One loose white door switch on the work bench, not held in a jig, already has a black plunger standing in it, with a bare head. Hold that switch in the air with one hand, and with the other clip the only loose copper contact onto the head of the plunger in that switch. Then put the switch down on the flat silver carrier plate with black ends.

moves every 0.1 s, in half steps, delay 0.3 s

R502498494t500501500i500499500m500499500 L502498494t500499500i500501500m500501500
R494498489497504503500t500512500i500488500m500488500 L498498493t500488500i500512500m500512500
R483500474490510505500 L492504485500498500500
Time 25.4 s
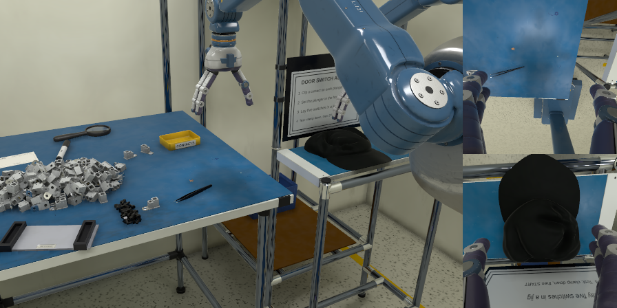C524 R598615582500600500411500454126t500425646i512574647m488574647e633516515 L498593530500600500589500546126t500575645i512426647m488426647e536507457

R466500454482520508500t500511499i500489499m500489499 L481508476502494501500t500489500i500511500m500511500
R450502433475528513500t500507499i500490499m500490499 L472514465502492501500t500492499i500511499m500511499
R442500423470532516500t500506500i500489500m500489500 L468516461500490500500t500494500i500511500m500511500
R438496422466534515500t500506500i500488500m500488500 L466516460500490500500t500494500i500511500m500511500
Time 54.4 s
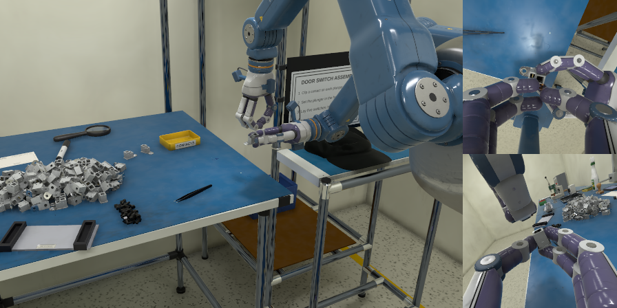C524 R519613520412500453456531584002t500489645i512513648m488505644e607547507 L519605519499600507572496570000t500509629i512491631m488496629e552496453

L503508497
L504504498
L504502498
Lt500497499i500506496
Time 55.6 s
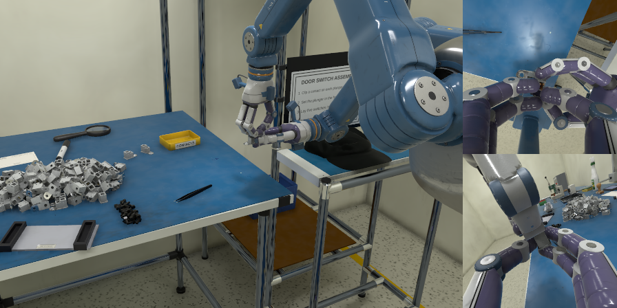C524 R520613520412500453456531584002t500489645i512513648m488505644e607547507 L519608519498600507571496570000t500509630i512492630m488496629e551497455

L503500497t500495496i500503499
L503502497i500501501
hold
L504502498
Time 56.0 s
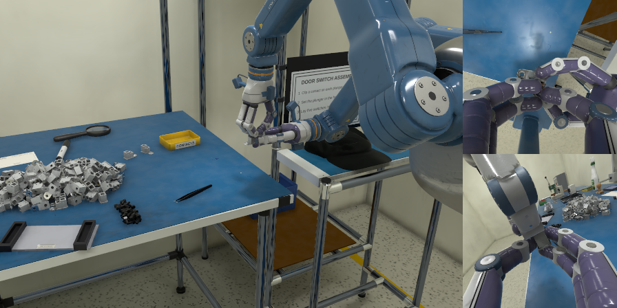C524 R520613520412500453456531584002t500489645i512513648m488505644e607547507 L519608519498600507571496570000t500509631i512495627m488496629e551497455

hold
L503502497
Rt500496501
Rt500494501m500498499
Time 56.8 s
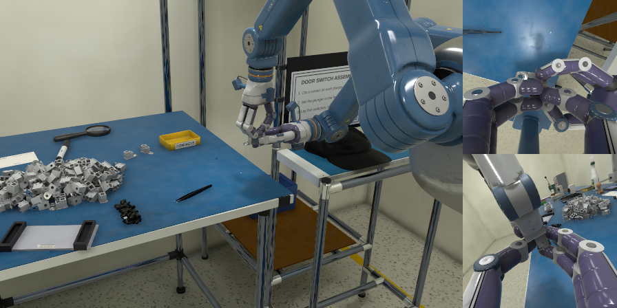C524 R519613520412500453456531584006t500485646i512512648m488504644e606547507 L519609519499600507571496570000t500509630i512496626m488496629e551498455

hold
L503500497
Rt500506498m500503501
Rt500509498m500505502 Li500500503
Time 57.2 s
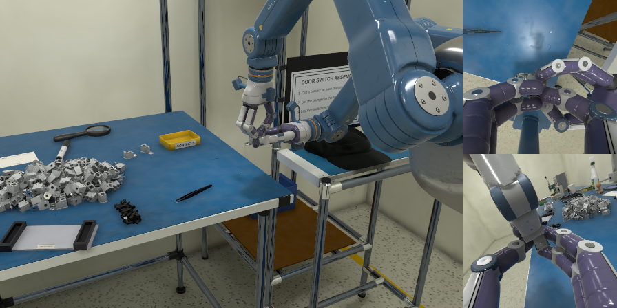C524 R519613520412500453456531584005t500484646i512510647m488503644e607547507 L519609518499600507571496570000t500509630i512496626m488496629e551497455

Rt500511496m500506502 Lt500498497i500498503m500498500
Rt500512496 Lt500505499i500490504m500491502
Rt500512495m500501500 Lt500513500i500488504m500484502
Rm500498499 L503498497t500514499i500483504m500484502
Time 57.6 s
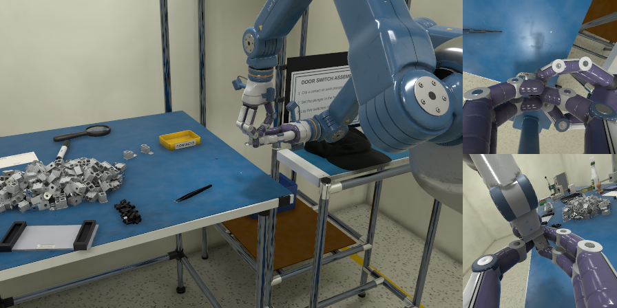C524 R519613520412500453456531584005t500486646i512511647m488506645e606547507 L519609519498600507571496570000t500509630i512496626m488496629e551497455

Li500487502m500488501
hold
Li500496500m500497500
hold
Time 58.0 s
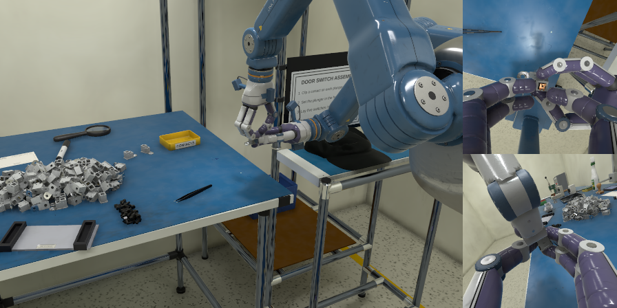C524 R520613520412500453456531584004t500490645i512514648m488508645e607547507 L519609519498600507571496570025t500522630i512481631m488480631e551498455

hold
hold
hold
L504494498
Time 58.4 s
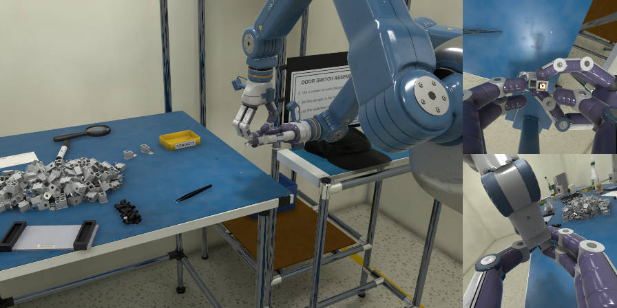C524 R520613520412500453456531584004t500490645i512514648m488508645e607547507 L519609519499600507571496570030t500524629i512477631m488477631e551498455

L504490498
L500490494
L494490492
L483494486503500505500
L478496483506498511500
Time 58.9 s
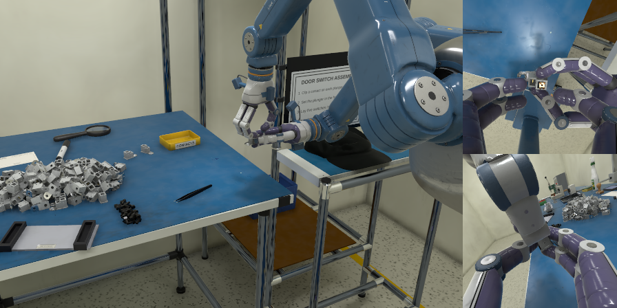C524 R520613520412500453456531584004t500490645i512514648m488508645e607547507 L519608519498600507572496570030t500524629i512477631m488477631e551497455

L485498490
L497502495502500504500
L503504497
L503504497
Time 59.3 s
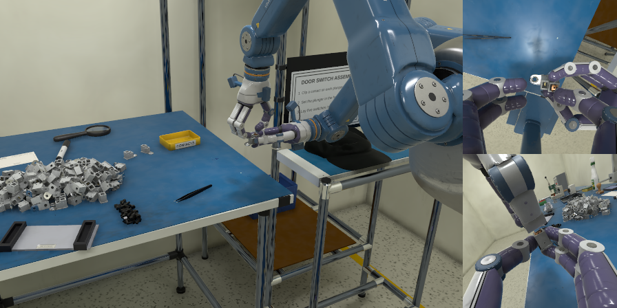C524 R520613520412500453456531584004t500490645i512514648m488508645e607547507 L514608516494599510571498570030t500524629i512477631m488477631e549495452

L503504497
L503504497502500501500
L503504497
Rt500496501m500493498 L504504495
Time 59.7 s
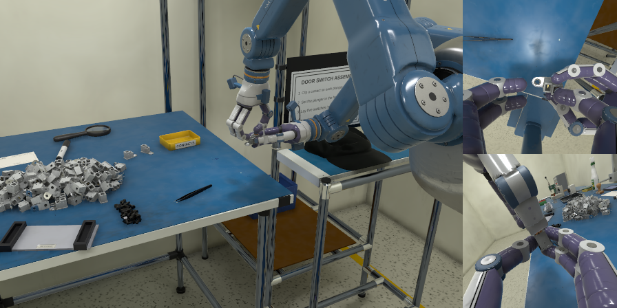C524 R520613520412500453456531584004t500490645i512514648m488508645e607547507 L514609516493599510571498570030t500524629i512477631m488477631e549496453

Rt500493501m500490497 L504506495
Rt500492501m500488496 L504508495
Rt500495500m500488495 L504510495502500501500t500501502
Rt500500499 L504512495t500502503
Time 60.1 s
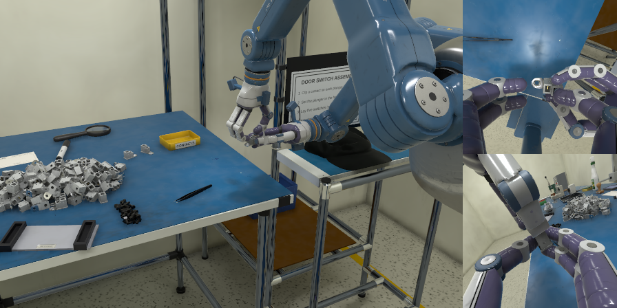C524 R519613520412500453456531584006t500485646i512512648m488504645e607548507 L514610516492599510571498570029t500523628i512477631m488477631e550496453

Rt500504499m500495497 L504512495
Rt500506500m500500499 L504514495t500503505
Rt500510499m500504500 L504514495t500504505
Rt500512498m500507500 Lt500504506
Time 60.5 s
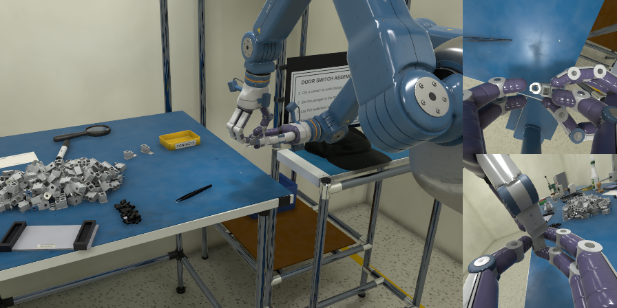C524 R519614520412501453456531584005t500483646i512510647m488500643e606548507 L514611516492599512571497570028t500522626i512477631m488477631e550496453

R502496494500500500500t500513497m500507500 L502498494500500500500t500505506
Rt500512496m500501499
Rt500510495m500496499 Lt500505505
R502496491t500507495m500491499
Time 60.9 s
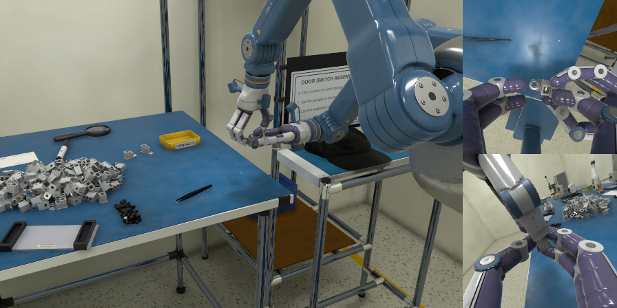C524 R519614520412500453456531584005t500489646i512513648m488509645e607548507 L514611516492599512571497570029t500523629i512477631m488477631e549496453

L504502498t500504503
hold
Rt500496501m500493498 Lt500503502
Rt500494502m500490496
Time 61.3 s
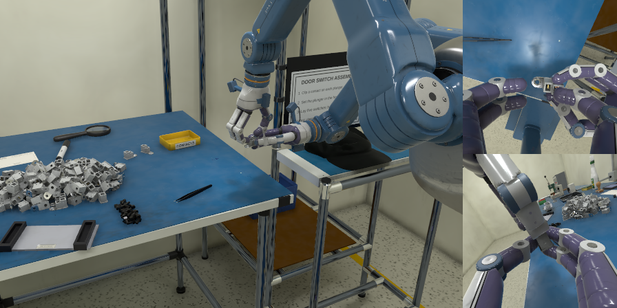C524 R520614520412501453456532584004t500490645i512514648m488508646e607548507 L514610516492599512571497570030t500525631i512477631m488477631e549496453

Rt500493502m500488494 Lt500503501
Rm500487493 L503496500
Rt500499500m500488493 L503490500
Rt500504499m500493496 L504482501
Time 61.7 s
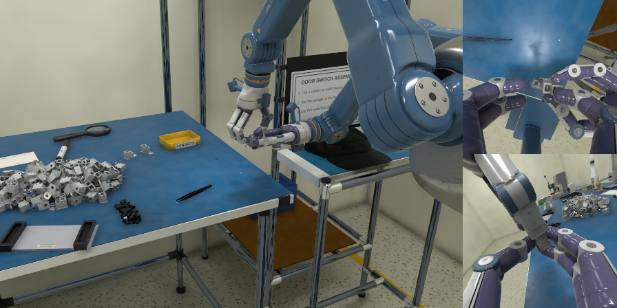C524 R519614520412501453456532584006t500485646i512512648m488504645e606548507 L514610516492599512571497570030t500524630i512477631m488477631e549496453

L510476504500494500500
Rt500509498m500513507 L516480506500478500500t500501500
Rt500513496m500516508 L519488506497462500500t500498498
Rt500516494m500516507 L519494506496460499500t500497498
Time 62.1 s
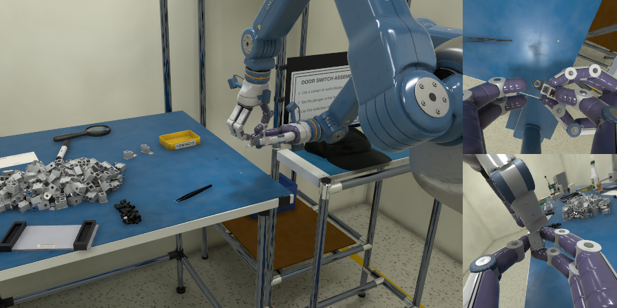C524 R519614520412501453456531584002t500482647i512508646m488495639e606548507 L515607517492599512570497572033t500527632i512477631m488477631e551495452

Rt500517493m500515505 L516496503498468499500
Rt500516492m500501500 L510496501500478500500
Rt500512493m500494498 L507496498500486500500
L507496498
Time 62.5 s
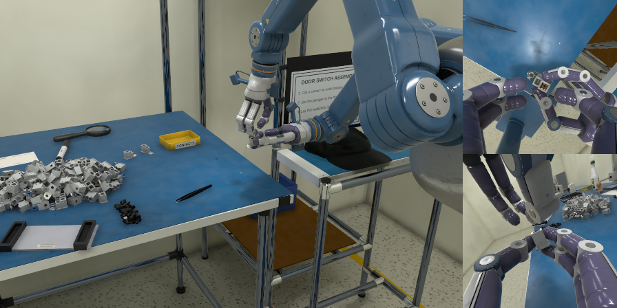C524 R520614520412501453456532584006t500491645i512514648m488513648e606548507 L518606519489599507546499589030t500525630i512477631m488477631e556496454

hold
Rt500491504m500492496
Rt500486506m500487494
Rt500483506m500485493
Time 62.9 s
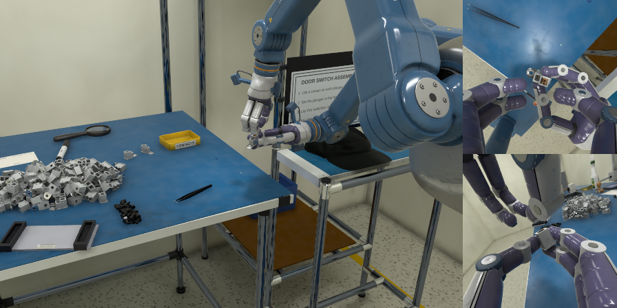C524 R520614520412501453456531584003t500493643i512516649m488509647e606548507 L519606519489599506543499590030t500524630i512477631m488477631e557496455

Rt500489503m500489494
Rt500499500m500501500
Rt500508497i500499499m500507503
Rt500511497m500509505
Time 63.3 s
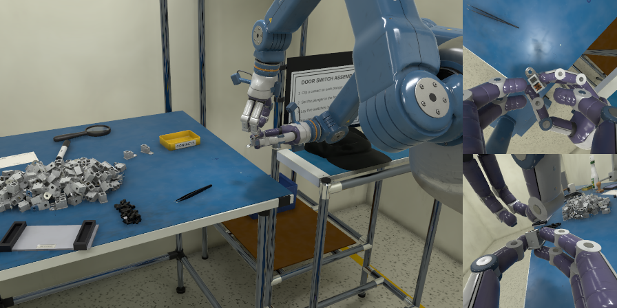C524 R520614520412501453456531584007t500477649i512506645m488496640e606548507 L518606519489599506543499590030t500524630i512477631m488477631e557496455

Rt500512496
Rt500516493
Rt500519491m500503501
Rt500520490m500503501
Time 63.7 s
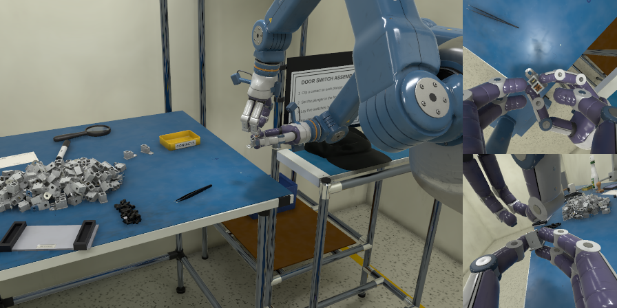C524 R520614520412501453456532584005t500483647i512508646m488503644e606548507 L518606519489599506543499590030t500524630i512477631m488477631e557496455

Rt500519491
Rt500515493m500499500
hold
hold
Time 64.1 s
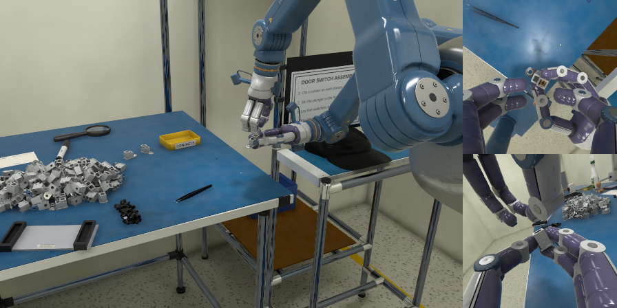C524 R520614520412501453456532584002t500492643i512515648m488508645e606548507 L518606519489599506543499590030t500524630i512477631m488477631e557496455

Lt500499505i500507503m500507503
Lt500490504
Li500507503m500507503
Lt500492502i500506503m500506503
Lt500497501i500503503m500503503
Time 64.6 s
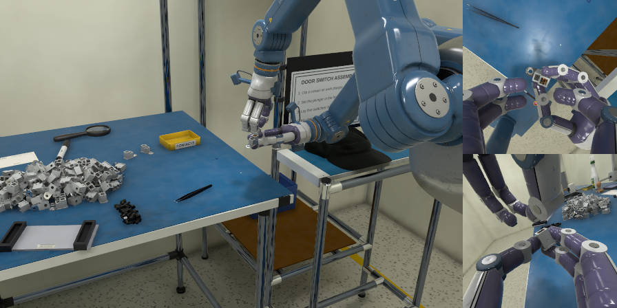C524 R520614520412501453456532584002t500494643i512517648m488509646e606548507 L518606519489599506543499590025t500523633i512481633m488481633e557496455

Lt500500501i500501503m500501503
Lt500501502i500498504m500498504
Li500497504m500497504
Lt500501502i500496504m500496504
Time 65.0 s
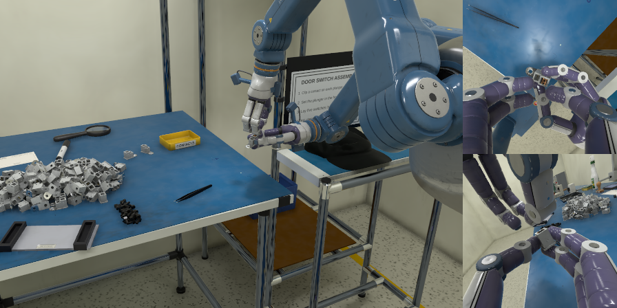C524 R520614520412501453456532584002t500494643i512517648m488509646e606548507 L518606519489599506543499590016t500516637i512483640m488483640e557496455

Lt500501502i500496504m500496504
Li500496504m500495504
Lt500502502i500495503m500495503
Lt500507505i500495503m500495503
L503500497504498495500t500509507i500495503
L501502496509496492500t500507505m500497502
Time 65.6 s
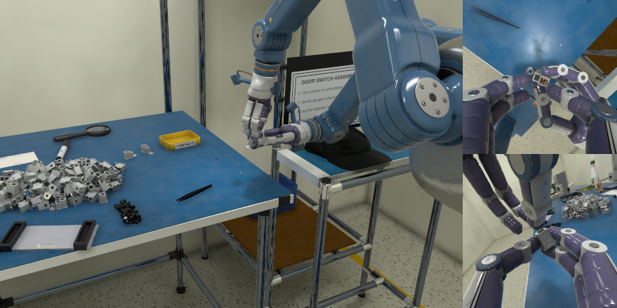C524 R520614520412501453456532584002t500494643i512517648m488509646e606548507 L518606519489599506543499590023t500518639i512478644m488477644e557496455

L501506493515494489500
L502508494519492487500
L503510497518494489500
L504512498512496492500
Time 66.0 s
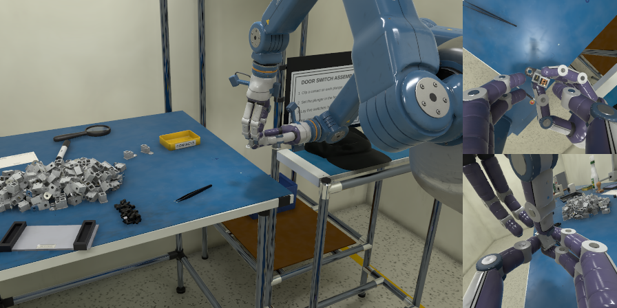C524 R520614520412501453456532584002t500494643i512517648m488509646e606548507 L518607519494599512540491591035t500525645i512474647m488474647e554495453

L504514498507498495500
L504512498
L504508498
hold
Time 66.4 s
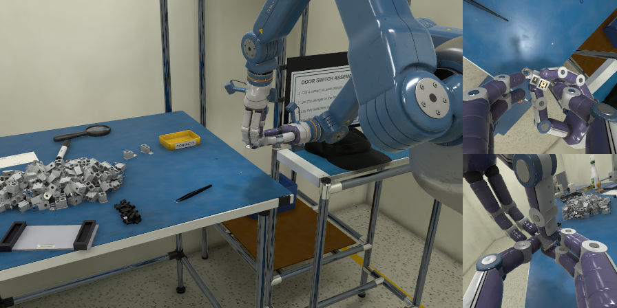C524 R520614520412501453456532584002t500494643i512517648m488509646e606548507 L518610519499598522536480591035t500525645i512474647m488474647e549494451

L504500498
hold
hold
L503496497
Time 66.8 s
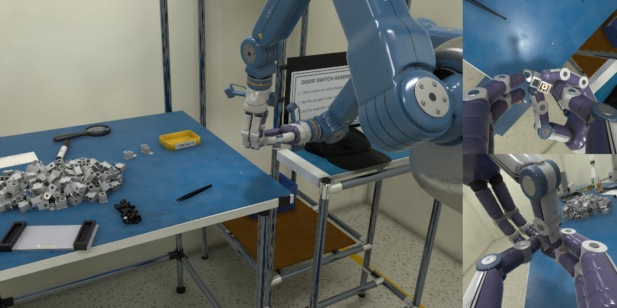C524 R520614520412501453456531584002t500494643i512517648m488509646e606548507 L518611519499598522536480591035t500525645i512474647m488474647e549495452

L503494497i500501499
Li500501500
hold
hold
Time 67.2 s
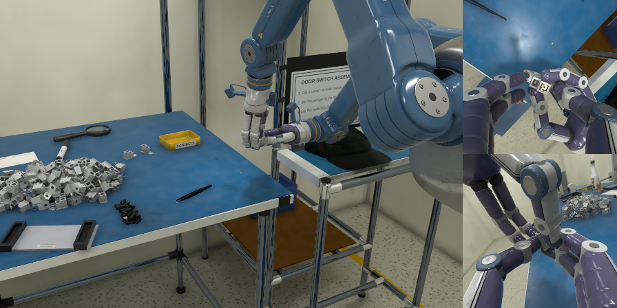C524 R520614520412501453456532584002t500494643i512517648m488509646e606548507 L518611519499598522536480591035t500525645i512474646m488474647e549495452

Lt500492500i500509500
hold
Li500508500
hold
Lt500498500i500503500
Lt500497500i500505499
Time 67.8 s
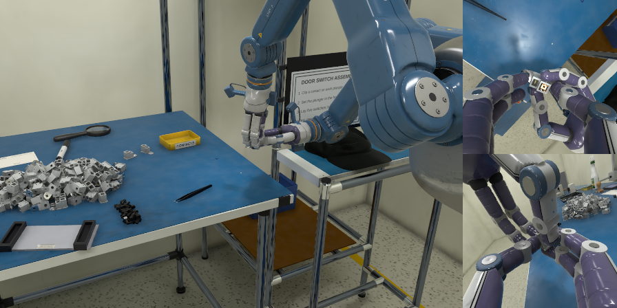C524 R520614520412501453456532584002t500494643i512517648m488509646e606548507 L518611519499598522536480591025t500519645i512481647m488474647e549495452

Lt500496500i500507498
Lt500495500i500508498
Lt500494499i500509497
Lt500494498i500509497
hold
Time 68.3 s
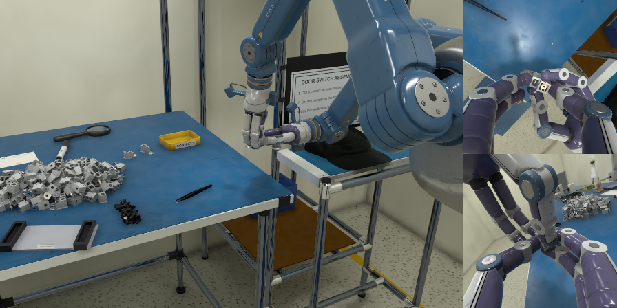C524 R520614520412501453456532584002t500494643i512517648m488509646e606548507 L518610519499598522536480591023t500518646i512483647m488474647e549495452

hold
Rt500497501i500494498m500498499
Rt500501500i500499500m500499500
Rt500498500i500502500m500502500
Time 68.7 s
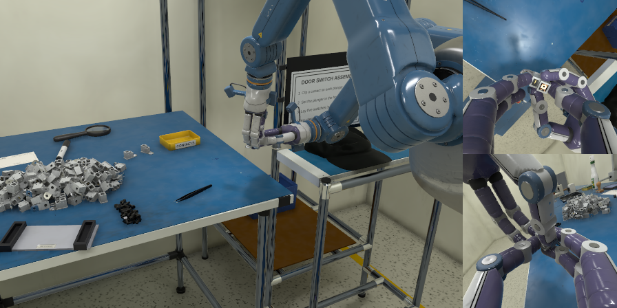C524 R520614520412501453456532584002t500494643i512517648m488509646e606548507 L518610519499598522536480591022t500517646i512483647m488474647e549495452

Rt500497499i500505499m500505500
Rt500490500i500508499m500512500
Rt500487501i500507498m500514500
Rt500490502i500502499m500511501
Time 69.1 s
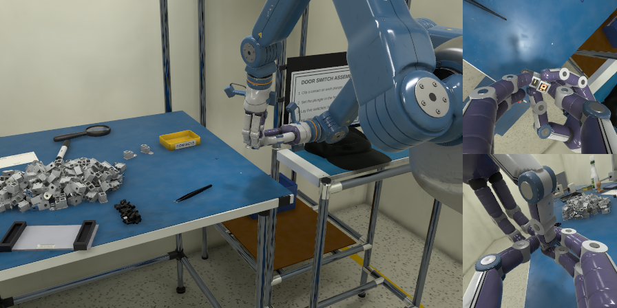C524 R520614520412501453456532584006t500491643i512519649m488510646e606548507 L518610519499598522536480591022t500517646i512483647m488474647e549495452

Rt500492502i500498499m500504500
Rt500493503m500500501
Rt500493502m500499500
Rt500493502
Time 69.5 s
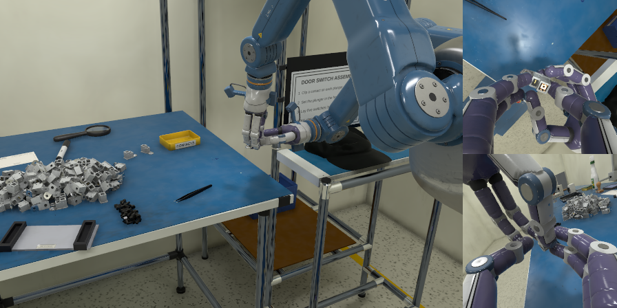C524 R519614520412501453456531584024t500482644i512523647m488522646e606548507 L518611519499598522536480591023t500517646i512483647m488471647e549495452

Rt500493502i500499500
hold
L501488493
L496470486
L480458472
Rt500499500 L454454452
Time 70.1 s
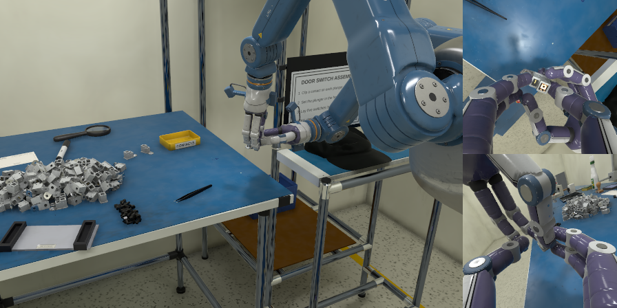C524 R520614520412501453456532584028t500476646i512521647m488521646e607548507 L518610519499598522536480591024t500517646i512483647m488469648e549495451

R505494494t500503499 L431470442497500500500
R510494498t500504499 L414494441496500502500
R519494506 L410512442493500502500
R532492512 L410518442492498503500
